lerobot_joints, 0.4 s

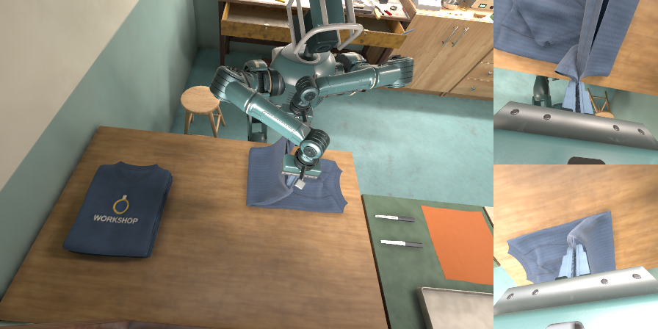R joints 133 30 -127 87 -55 86 61, 490 -194 985, -1 -7 -100, -31 -95 7, 4. L joints 128 -6 -94 94 -51 77 77, 276 -131 983, -2 -5 -100, -31 -95 6, 4. Torso joints 264. Base. Camera 804 -472 1663, -51 18 -84, 23 97 7
{"right_j1.pos": 133.2, "right_j2.pos": 29.8, "right_j3.pos": -126.6, "right_j4.pos": 86.9, "right_j5.pos": -55.2, "right_j6.pos": 85.6, "right_j7.pos": 60.8, "right_grip.pos": 4, "left_j1.pos": 128.3, "left_j2.pos": -5.6, "left_j3.pos": -94.2, "left_j4.pos": 94.3, "left_j5.pos": -51.1, "left_j6.pos": 77.4, "left_j7.pos": 76.8, "left_grip.pos": 4, "t1.pos": 264.1, "forward.pos": 0.0, "left.pos": 0.0, "turn_left.pos": 0.0}

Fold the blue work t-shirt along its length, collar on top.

{"right_j1.pos": 134.7, "right_j2.pos": 33.5, "right_j3.pos": -127.9, "right_j4.pos": 89.6, "right_j5.pos": -56.4, "right_j6.pos": 85.8, "right_j7.pos": 62.0, "right_grip.pos": 0, "left_j1.pos": 127.9, "left_j2.pos": -8.2, "left_j3.pos": -93.6, "left_j4.pos": 91.8, "left_j5.pos": -51.2, "left_j6.pos": 78.0, "left_j7.pos": 75.2, "left_grip.pos": 0, "t1.pos": 264.1, "forward.pos": -1.7, "left.pos": 1.0, "turn_left.pos": 2.5}
